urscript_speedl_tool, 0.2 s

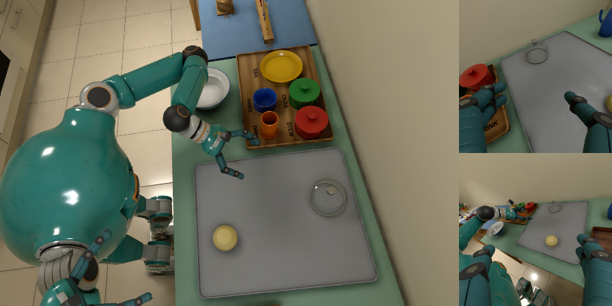R -277 636 81, 61 50 61, 54 30 -78, 126, tips 0 -75 146, 12 74 147, -12 74 147. L -31 814 402, 74 63 -22, -41 18 -89, 93, tips 0 55 145, 12 -54 146, -12 -54 147. Base. Camera 1761, -9 88 46, 100 10 0

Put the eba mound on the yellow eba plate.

speedl(in_tool([0.000, 0.000, 0.000, 0.00, 0.00, 0.00]), a=5) # right
rq_move(0) # right
set_thumb([0.000, 0.000, 0.000]) # right
set_index([0.000, 0.000, 0.000]) # right
set_middle([0.000, 0.000, 0.000]) # right
speedl(in_tool([0.008, 0.229, -0.035, -0.22, -0.04, 0.09]), a=5) # left
rq_move(67) # left
set_thumb([0.000, 0.000, 0.000]) # left
set_index([0.000, 0.000, 0.000]) # left
set_middle([0.000, 0.000, 0.000]) # left
set_base([0.000, 0.000, 0.00])
